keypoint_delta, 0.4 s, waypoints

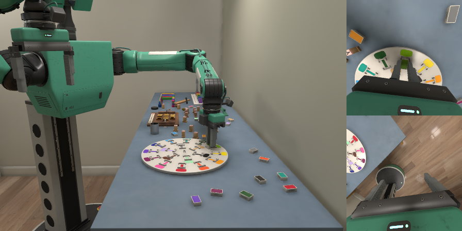R -294 77 606, 0 100 0, -53 0 -85, 110. L 140 353 936, 0 100 0, 40 0 -92, 19. Base. Camera 387, 0 25 97, 100 1 0

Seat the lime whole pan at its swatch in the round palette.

R500500500500500500500500500 L500503499505500487494499516 B500500500
